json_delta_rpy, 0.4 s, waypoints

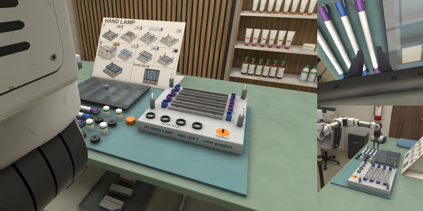R 664 346 75, 0 0 -100, 100 -1 0, 29. Base. Camera 145 -184 394, 82 32 -48, 36 -93 1

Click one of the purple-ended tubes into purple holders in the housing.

{"arm": {"position": {"x": 0.1, "y": -2.3, "z": -44.4}, "rotation": {"roll": 0.1, "pitch": -0.1, "yaw": 0.5}}, "base": {"forward": 0.0, "left": 0.1, "turn_left": 0.0}}
